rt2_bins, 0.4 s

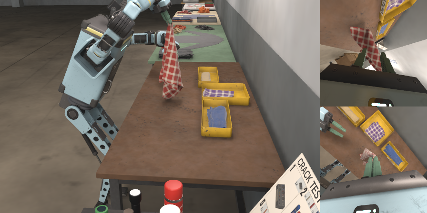R 449 -154 470, 44 20 -87, 81 -52 29, 2. L 459 85 213, 29 -85 -44, 73 -10 68, 40. Base. Camera 617 -1960 701, -11 92 -37, 99 12 -1

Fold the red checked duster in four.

0 134 122 131 129 127 102 255 128 112 128 144 77 103 162 128 128 128
